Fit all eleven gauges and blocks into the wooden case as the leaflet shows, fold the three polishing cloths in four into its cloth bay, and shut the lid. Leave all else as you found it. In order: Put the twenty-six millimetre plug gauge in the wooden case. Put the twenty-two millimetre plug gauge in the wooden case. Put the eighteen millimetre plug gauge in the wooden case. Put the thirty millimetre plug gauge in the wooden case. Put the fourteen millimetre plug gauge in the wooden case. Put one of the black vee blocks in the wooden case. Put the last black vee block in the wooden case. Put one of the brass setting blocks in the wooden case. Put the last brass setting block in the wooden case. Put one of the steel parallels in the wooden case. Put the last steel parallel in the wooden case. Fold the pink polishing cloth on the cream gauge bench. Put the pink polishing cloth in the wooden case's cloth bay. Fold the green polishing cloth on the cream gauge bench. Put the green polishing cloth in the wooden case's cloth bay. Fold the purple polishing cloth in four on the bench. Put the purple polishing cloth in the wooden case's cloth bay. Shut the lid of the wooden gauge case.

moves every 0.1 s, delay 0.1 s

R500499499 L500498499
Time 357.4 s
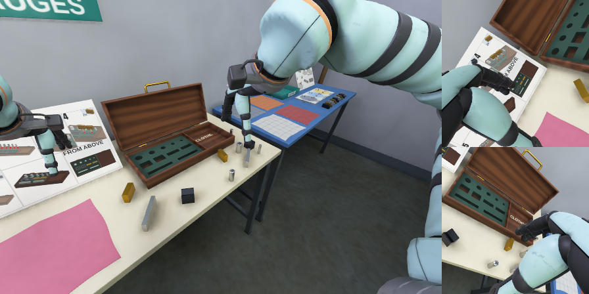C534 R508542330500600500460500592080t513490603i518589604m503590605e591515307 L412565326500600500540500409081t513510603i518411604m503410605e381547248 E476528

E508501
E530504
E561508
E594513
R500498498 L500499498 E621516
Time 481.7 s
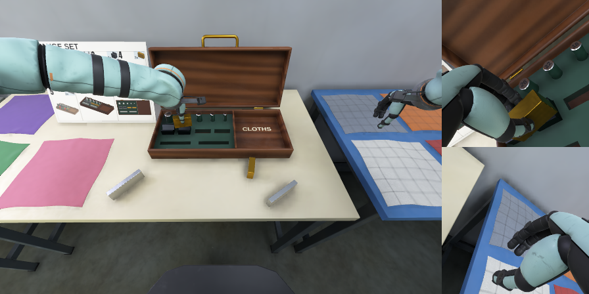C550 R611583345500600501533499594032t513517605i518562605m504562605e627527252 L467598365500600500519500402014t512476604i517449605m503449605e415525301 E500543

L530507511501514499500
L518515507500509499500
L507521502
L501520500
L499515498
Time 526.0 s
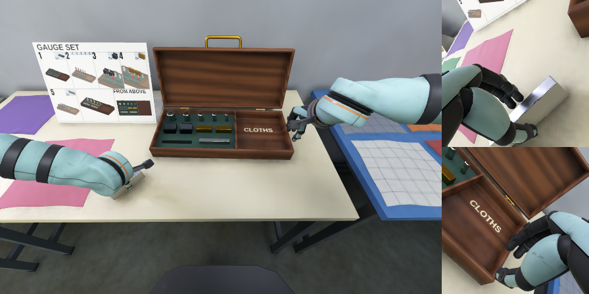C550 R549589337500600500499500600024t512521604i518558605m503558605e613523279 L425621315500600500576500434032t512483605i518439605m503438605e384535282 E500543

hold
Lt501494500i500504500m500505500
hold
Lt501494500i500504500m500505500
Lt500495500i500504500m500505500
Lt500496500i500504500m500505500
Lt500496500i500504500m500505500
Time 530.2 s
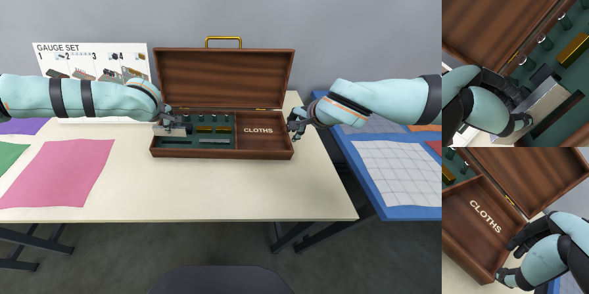C550 R549589337500600500499500600024t512521604i518558605m503558605e613523279 L456601355496600499498499400008t513471605i521451605m503450606e397533293 E500543

L501519501
L500515498t506468483i495520490m501514493
L499509498
L500503498
hold
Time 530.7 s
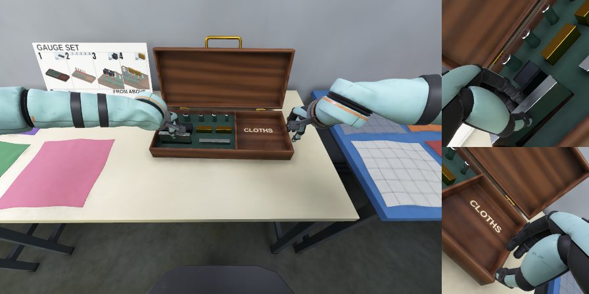C550 R549589337500600500499500600024t512521604i518558605m503558605e613523279 L457611356496600500494500400008t514471605i520451605m505450606e399540295 E500543

L500498499m499512494
hold
hold
L500498499498501501500
L500498499497503503500
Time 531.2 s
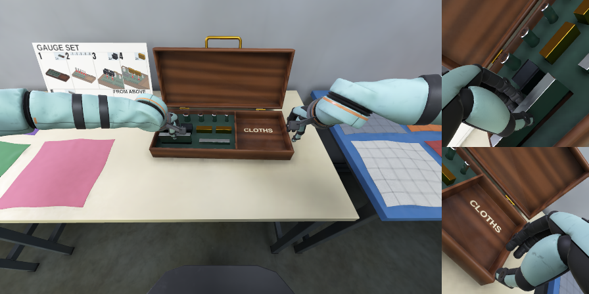C550 R549589337500600500499500600024t512521604i518558605m503558605e613523279 L457612356496600500495500400008t515471605i519450605m505451605e399540295 E500543

L501498499499502504500
L501498499500500503500
L500498498500500502500
hold
L500497499
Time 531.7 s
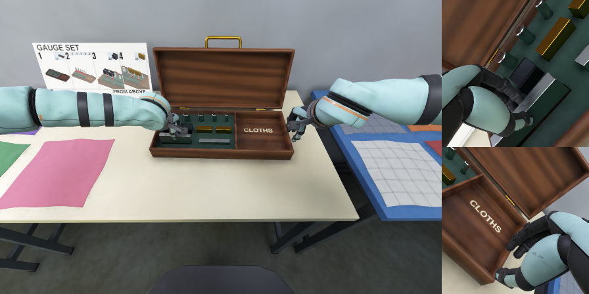C550 R549589337500600500499500600024t512521604i518558605m503558605e613523279 L457612356491600497492497400008t515471605i519450605m505451605e400540296 E500543

hold
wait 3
L500498499
hold
L500499499
Lt503467483i497520491
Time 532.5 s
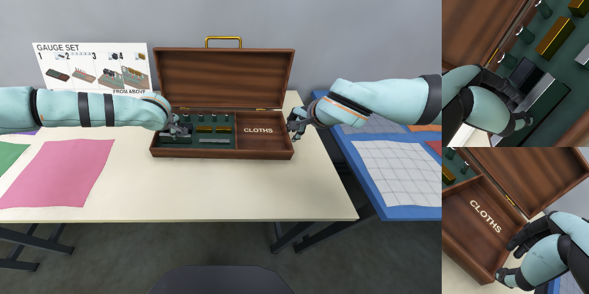C550 R549589337500600500499500600024t512521604i518558605m503558605e613523279 L457613357490600497492497400008t515471605i519450605m505451605e401540297 E500543

L500499498
L500499498
L500499499
hold
hold
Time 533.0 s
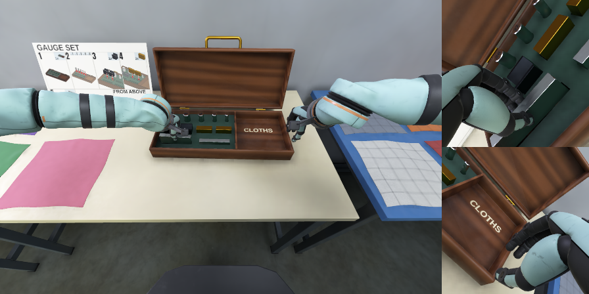C550 R549589337500600500499500600024t512521604i518558605m503558605e613523279 L458614357490600497492497400008t515471605i519450605m505450605e401541297 E500543

hold
L500497498
L500497497
L500498498501500499500
L500498499500500498500
L499498499500500497500t502468483i498520490
L498498499500500497500
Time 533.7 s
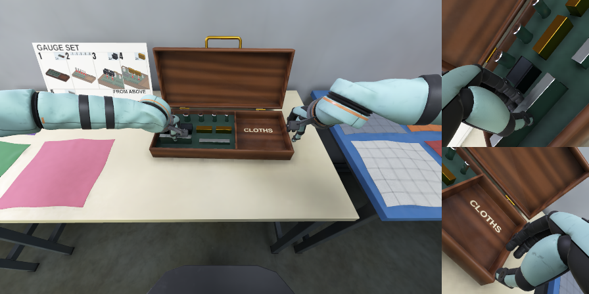C550 R549589337500600500499500600024t512521604i518558605m503558605e613523279 L458614356492600498492497400008t515471605i519450605m505451605e400541296 E500543

L498498498500500497500
L498499499500500497500
L499499499
hold
hold
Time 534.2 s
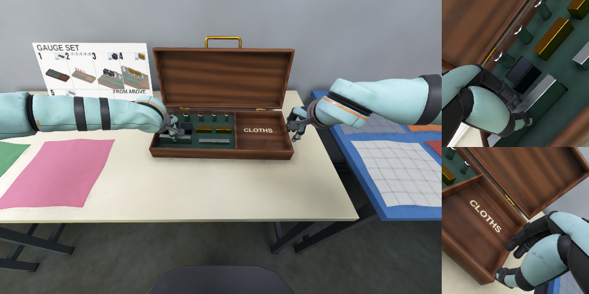C550 R549589337500600500499500600024t512521604i518558605m503558605e613523279 L457614356497600498491497400007t515471605i515450605m505451605e398542295 E500543

hold
L500497499
hold
hold
L500498498501501499500t501468483i502519491
hold
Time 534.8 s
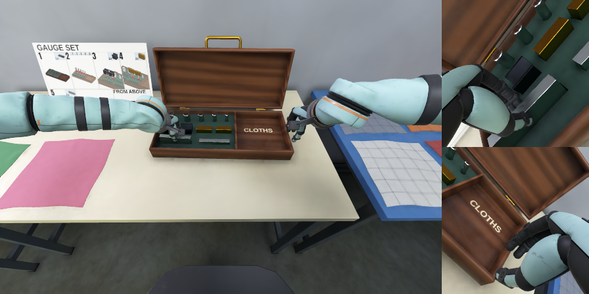C550 R549589337500600500499500600024t512521604i518558605m503558605e613523279 L457614356497600497492497400007t514471605i515450605m505451605e398542295 E500543

L499498499500501498500
L498499499500501497500
L497499499500500497500
L497499499500499497500
hold
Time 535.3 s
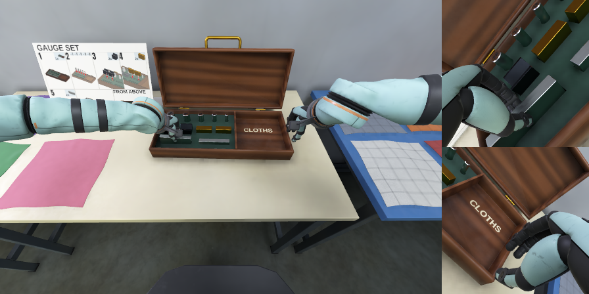C550 R549589337500600500499500600024t512521604i518558605m503558605e612523279 L457615356501600498490498401007t514471605i514450605m505451605e396543294 E500543

L497499499500500499500
hold
hold
R498498499 L497497499
L497496499t500468483i503520490
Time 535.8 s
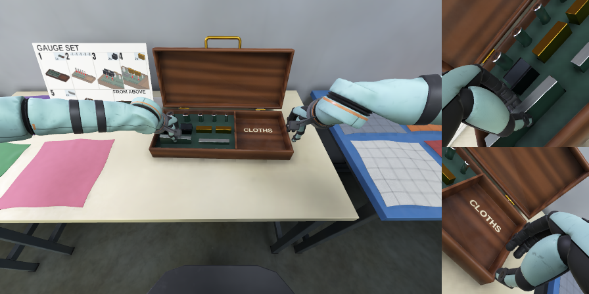C550 R549589337500600500499500600024t512521604i518558605m503558605e612523279 L457615356503600498490498401007t514471605i514450605m505451605e396543294 E500543

L498496499
hold
hold
L500496499
hold
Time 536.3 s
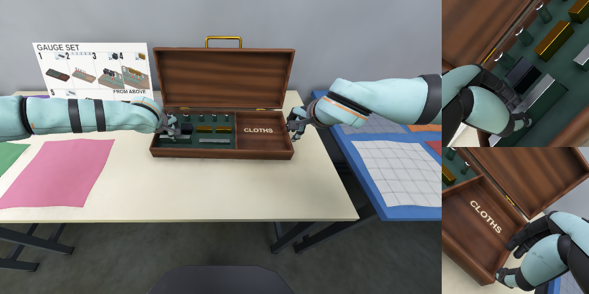C550 R549589337500600500499500600024t512521604i518558605m503558605e613523279 L457615356503600498490498401007t513471605i516450605m505450605e396543294 E500543

hold
L501498498501500501500
L501499498501499502500
L501501498500499503500
L501502499
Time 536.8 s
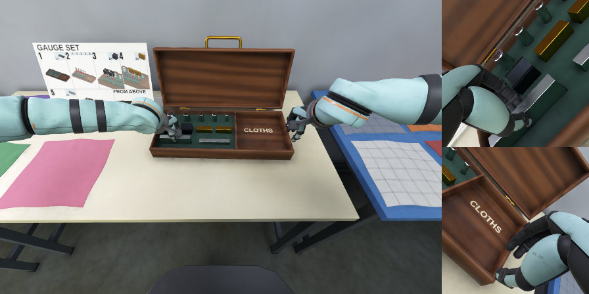C550 R549589337500600500499500600024t512521604i518558605m503558605e613523279 L457615356501600499491499400008t513471605i516450605m505450605e397543294 E500543

L501502499500501501500
L501501498500501501500
L500501498
L500502499
L500501499
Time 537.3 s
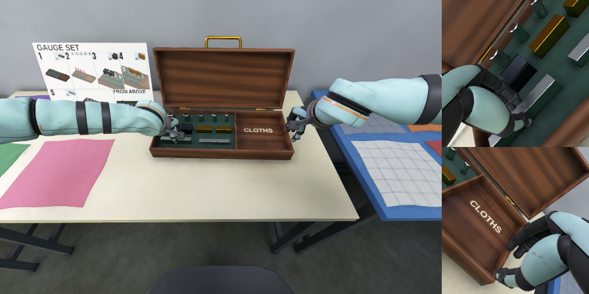C550 R549589337500600500499500600024t512521604i518558605m503558605e613523279 L458617356499600498490498400008t513470605i516450605m505450605e398544295 E500543

hold
L500498499
L500499499t499475489i501516493m499510495
Lt499491497i501505498m499503498
Lt500501500i500499500m500499500
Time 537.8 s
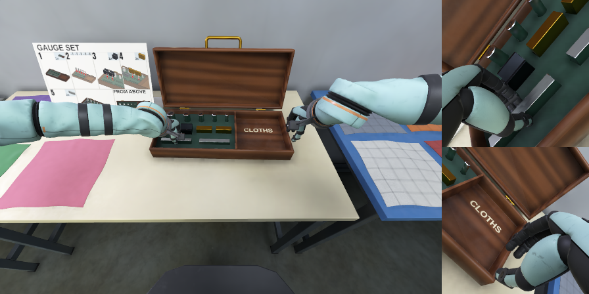C550 R549589337500600500499500600024t512521604i518558605m503558605e613523279 L458618356499600498490498400008t513471605i516450605m505450605e398545295 E500543

Lt500501500i499499500
Lt500501500i499498500m501498500
Lt500501500i499498500m501497500
Lt500506499i500494500m501494500
Lt500506499i501495500m500495500
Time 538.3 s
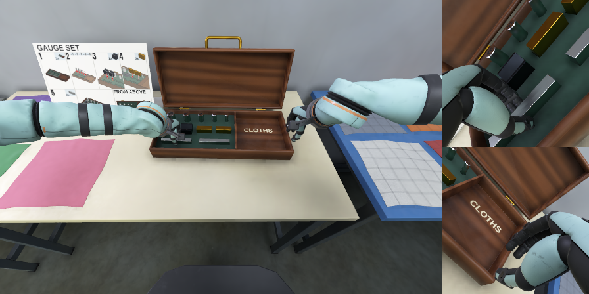C550 R549589337500600500499500600024t512521604i518558605m503558605e612523279 L458618357499600498490498400014t513474605i515447605m505447605e398545295 E500543

Li501497501m499497500
Lt499501500
Li501500500
Lm499500500
Li501500500
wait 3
L500493498
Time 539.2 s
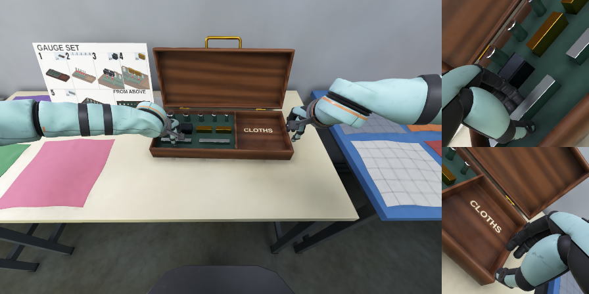C550 R549589337500600500499500600024t512521604i518558605m503558605e612523279 L458618357499600498490498401022t512478604i517443606m503443606e398545295 E500543

L500486498e500491500
L500477499e500484499
L498470498
L490469493501499500500
L481473488501498500500t500502500i500498500m500498500
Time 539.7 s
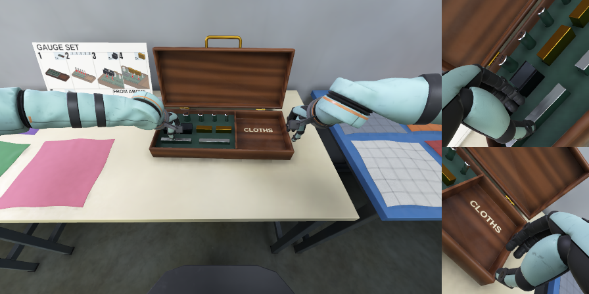C550 R549589337500600500499500600024t512521604i518558605m503558605e612523279 L457609356499600498490498400022t512478604i517443606m503443606e397539294 E500543

L472478483500497500500t500508500i500492500m500492500
L466483480500497500500t500513500i500487500m500487500
L464485479500497500500t500517500i500483500m500484500
L464486479500497500500m500488500
L464485479500497500500
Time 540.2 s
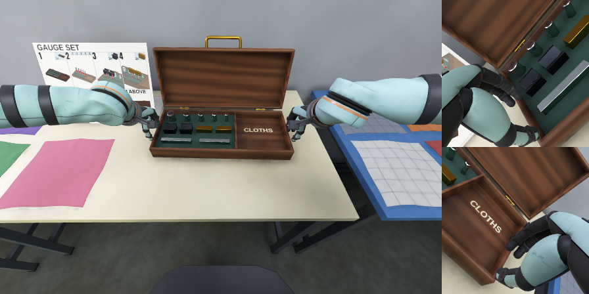C550 R549589337500600500499500600024t512521604i518558605m503558605e613523279 L442599347499600500495500400045t512489605i517431606m503432606e384532281 E500543

L465486479500497500500
L469488481500497500500
L475489485500498500500
L482492489500498500500
L488494492
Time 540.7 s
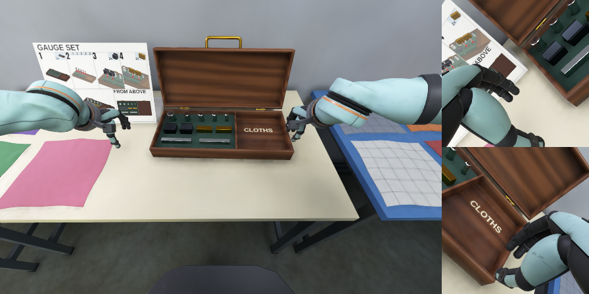C550 R549589337500600500499500600024t512521604i518558605m503558605e613523280 L425592338500600501500501400060t512497605i517424606m503425606e374528263 E500543

hold
L499498498500500500500
hold
hold
hold
B500506500
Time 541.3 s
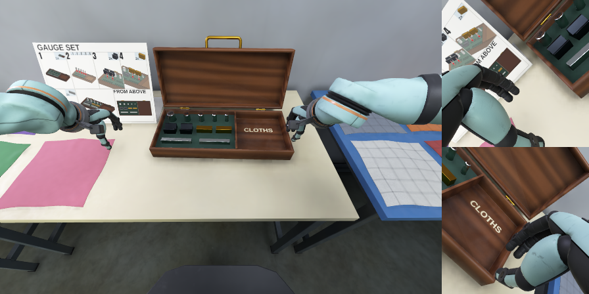C550 R549589337500600500499500600024t512521604i518558605m503558605e613523280 L422591336500600501501501400060t512497604i517424606m503425606e372527259 E500543

B500516500
B500528500
B500539500
B500548500
B500555501
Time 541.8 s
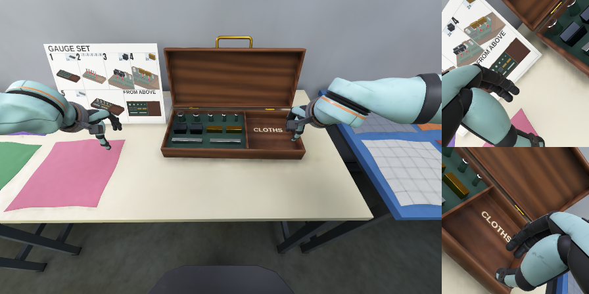C550 R548589337499600500499500600024t512521604i518558605m503558605e613523280 L421591336499600501502501400060t512497604i517424606m503425606e373527259 E500543

B500560501
B501564500
B501565500
B500564501
B500561501
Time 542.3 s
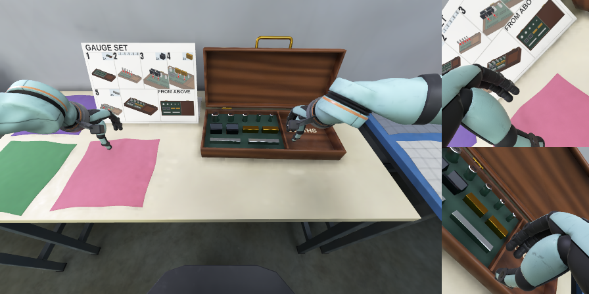C550 R549589337500600500499500600024t512521604i518558605m503558605e616523279 L422591336500600501502501400060t512497605i517424606m503425606e376527259 E500543

B500557501
B500550500
B500540500
B500529500
B500519500
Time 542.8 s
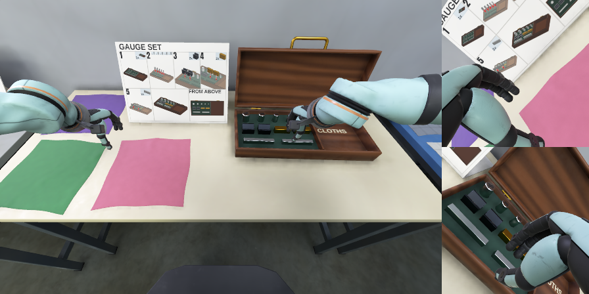C550 R550589337500600500499500600024t512521604i518558605m503558605e617523279 L423591336500600501501501400060t512497604i517424606m503425606e376527260 E500543

hold
hold
hold
hold
hold
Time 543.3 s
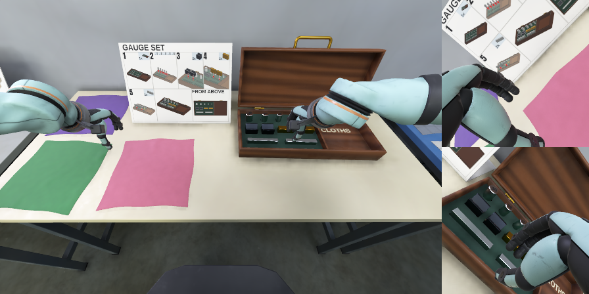C550 R549589337499600500499500600024t512521604i518558605m503558605e612523279 L422591336499600501501501400060t512497604i517424606m503425606e371527260 E500543

hold
hold
hold
hold
E502500
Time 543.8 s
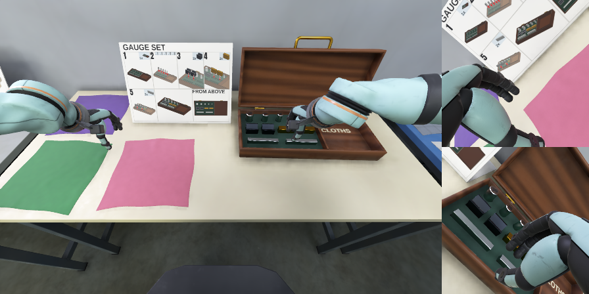C550 R549589337500600500499500600024t512521604i518558605m503558605e613523280 L422591336500600501501501400060t512497605i517424606m503425606e372527259 E500543

E517503
E539507
E556511
E554511
hold
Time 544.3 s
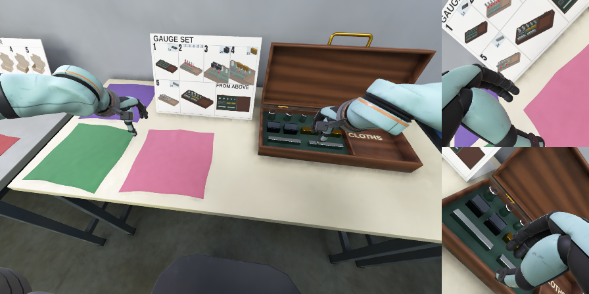C551 R565588328500600500515500599024t512521604i518558605m503558605e619523261 L440590347500600501485501401060t512497605i517424606m503425606e379527280 E509545

hold
hold
hold
hold
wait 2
R492500500t501495500i500505500m500505500 L498501498t500498500i500502500m500501500
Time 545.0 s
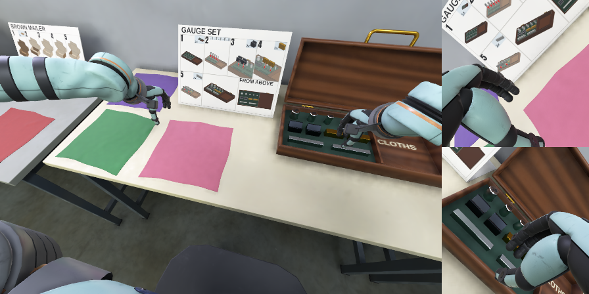C552 R574588322500600500524500597024t512521604i518558605m503558605e621522251 L450590352500600501477501403060t512497605i517424606m503425606e383526290 E514546

R482502502t501490500i500510500m500510500 L496504498t501495500m500502499
R473504505t500485500i500515500m500515500 L494507498t500498500i500501500m500501500
R466506507500499500500t500488500 L493510498500499500500t500496500i500501500m500502500
R461507507 L491511497t500501500m501500500
R458508507 L491512497500499500500m501500500
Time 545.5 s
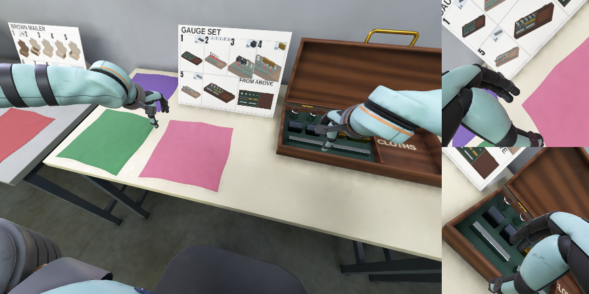C552 R561591325500600500523500597052t512507605i518572605m503572605e616523261 L447595351500600500478500403055t513494605i517426606m503427605e382527290 E514546

R457508507 L491512497m500499500
R457508507 L491512496500499500500
R457507507500499500500 L492512496
R457507507 L492513497
R457508507501499501500 L493513497500499500500
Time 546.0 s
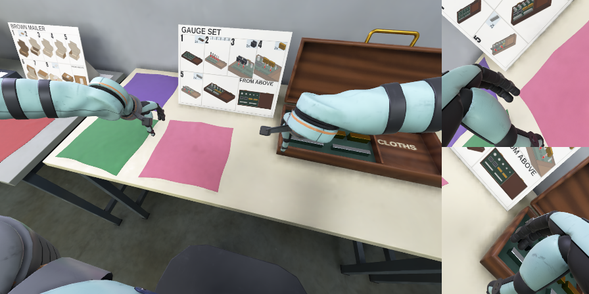C552 R537596330501600500522500597055t513505604i518573605m503573605e599526279 L442602350500600500479500402056t513495605i517426606m504426605e381529288 E514546

R458509507501499501500 L494513497
R458508507 L495513497
R458507507500499500500 L496513498
R458508507 L498514498
R458508508 L499514498
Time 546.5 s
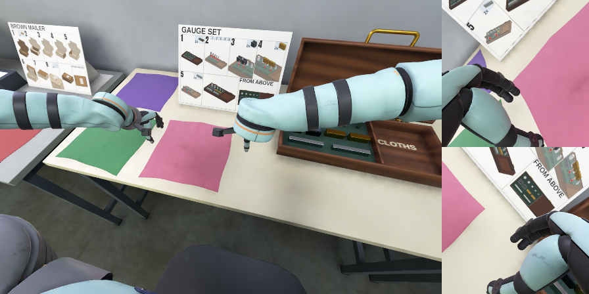C552 R513601334501600499521500598055t513505604i518573605m503573605e578530291 L439611349500600500480500402056t513495605i517426606m503426605e380532287 E514546

R462511507501499501500 L500514498
R468516505 L500515498
R480526503e475519504 L501515499
R491534501e483520502 L501514499
R498533500e491521501 L501512499
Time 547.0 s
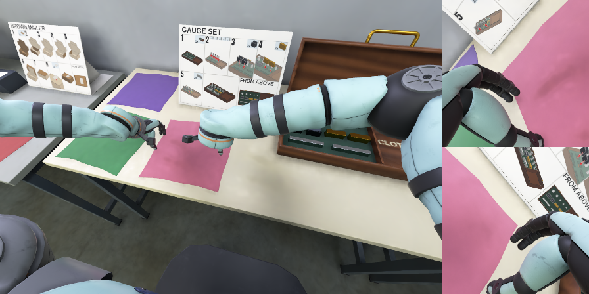C552 R496612338500600500520500598055t513505604i518573605m503573605e559538295 L439620349500600500480500402056t513495605i517426606m503426605e381536290 E514546

R501526499e495520501 L501509499
R502518498 L501505498
R501510499 L501502498
hold
hold
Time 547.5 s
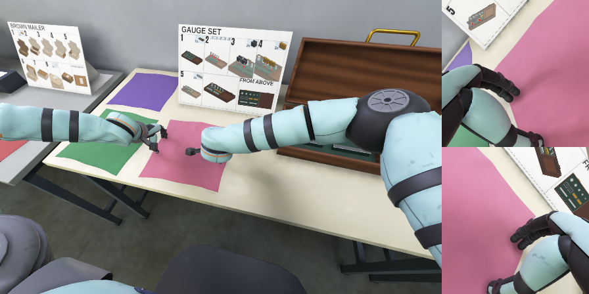C552 R496624337500600500520500598055t513505604i518573605m503573605e555546295 L439624349500600500480500402056t513495605i517426606m503426605e382539292 E514546

hold
R501499499
hold
R502499499
L502498499
hold
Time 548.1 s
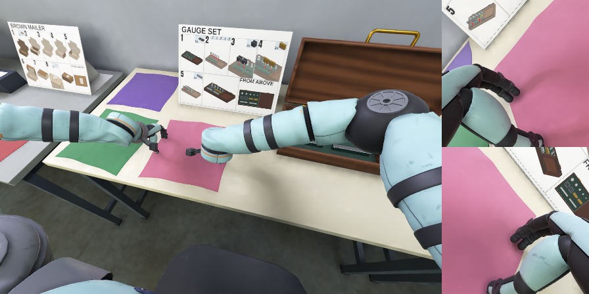C552 R496624338500600500520500598055t513505604i518573605m503573605e556546295 L439624349500600500480500402056t513495605i517426606m503426605e382539292 E514546

hold
hold
R500501498 L500501499
R500502498 L500503499
R501501499 L501502499
R501501499 L501501498
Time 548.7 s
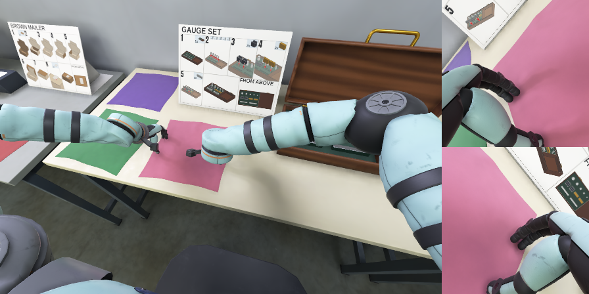C552 R496625338500600500520500598055t513505604i518573605m503573605e555547295 L439625349500600500480500402056t513495604i517426606m503426605e382540292 E514546

hold
Rm500501501 L500501499
Rt500502500i500498500m500498501 Lt501497500i500501500m500503500
Rt500507500i499496500m500498500 Lt501495500i500502500m500502500
Rt501514500i499491500m500496500 Lt501485499i500508500m500505500
Rt501519498i499489499m500493499 Lt502475497i500515499m500508499
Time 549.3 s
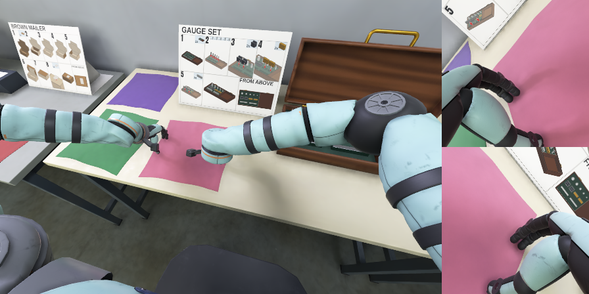C552 R496625338500600500520500598053t513507604i518572605m503573605e555547296 L439625349500600501480501402055t512494604i517427606m503427605e382540293 E514546

Rt501519497i500488498m500492499 Lt502471494i500519497m500511498
Rt501515497i500490498m500492499 Li500517497m500511499
Rt500506499i500494499m500494500 Lt500491498i500509498m500509499
Rt500499501i500498501 Lt499502501i500502500m500506500
Rt499496501 Lt499505503i500499501m500502501
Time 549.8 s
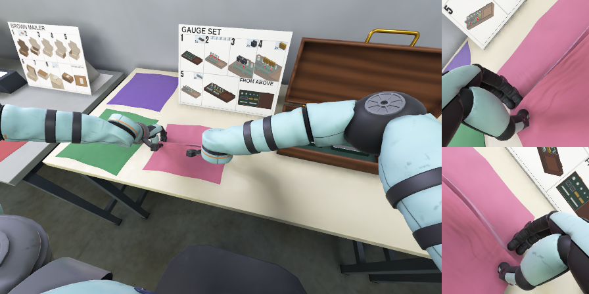C552 R496625338500600500520500598020t514528602i517558604m503563604e555547295 L439625349500600501480501402010t514465600i517446603m503440603e382540292 E514546

Rt499493502i500504501m500501501 Lt499511503i500495501m500497501
Rt499489502i500507501m500503501 Lt499516504i500491502m500493502
Rt500489501i500508501m500504501 Lt499517502i500490501m500493501
Rt500489501i500507501 Lt499515501i500491501m500493501
Rt500490501m500503501 Lt499513501i501493501m500494501
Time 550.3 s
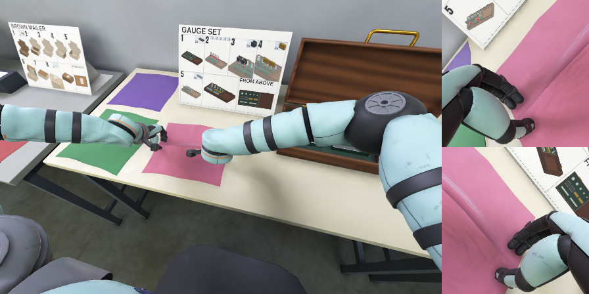C552 R496625338500600500520500598030t513520604i517562605m503563605e555547296 L439625349500600501480501402026t513478604i517439605m503438605e382540293 E514546

Ri501504500m500503501 Lt500511501i501494501
R501501500t500494500i501504500 Lt500508501
Rt500503500i500498500m501500500 Lt500496500i500501500m500501500
Rt501512498i500492499m500497499 Lt501484498i500509499m500504499
Rt502523496i499486498m500494499 Lt502472494i499516497m500508498
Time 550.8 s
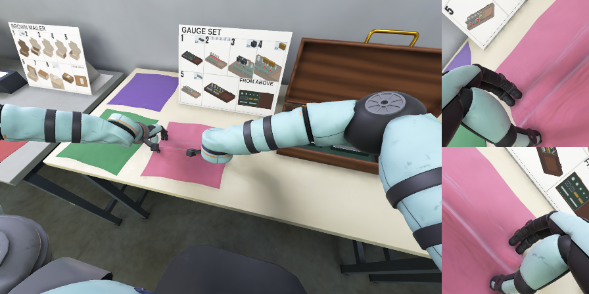C552 R496625338500600500520500598042t512511605i518567605m503565605e555547296 L439625349500600501480501402044t512490605i518433606m504434605e382540293 E514546

Rt503530491i499481495m500491497 Lt503465489i499522494m500511497
Rt503527491i499482495m500490498 Lt503473489i499518494m500511497
Rt501514495i500489497m500492499 Lt501488496i500510497m500507499
Rt499502501i500497500m500497501 Lt500499501i500504500m500502501
Rt499498501i500498500 Lt500502502i500502501m500500502
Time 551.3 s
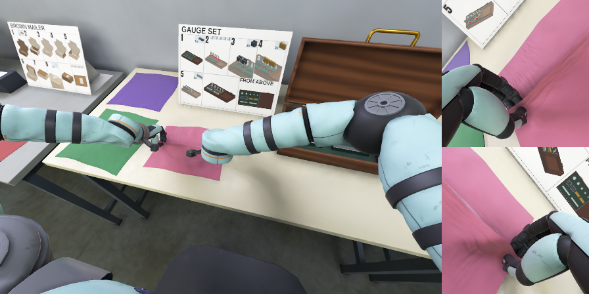C552 R496625338500600500520500598003t515537599i517550603m503554603e555547295 L439626349500600500480500402002t514462599i517449602m504446602e382540292 E514546

Rt499497502i500499501m500500501 Lt500503502i500501500
Rt499495502i500500501m500500501 Lt499505502i500500501m500499501
Rt499490503i500504501m500502501 Lt499510503i500496501m500498501
Rt499488503i500507502m500503502 Lt499512503i500494502m500497502
Lt499510503i501493502m500496502
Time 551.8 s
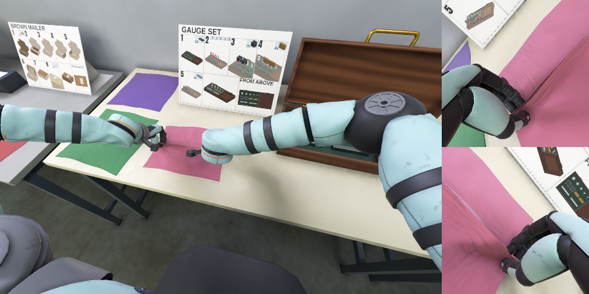C552 R496625338500600500520500598007t514532602i517550604m503554604e555547295 L439625349500600501480500402007t513468602i517449604m504446604e382540293 E514546

Rt499491502i501506502m500504502 Lt500509502i501494502
Rt499498501i501501501m500500501 Lt500503501i500499501m500500501
Rt500504500i500498500m500499500 Li500501500m500502500
Rt501509498i500495498m500497499 Li500502500
Rt501511497i500494498m500497499 Lm500502500
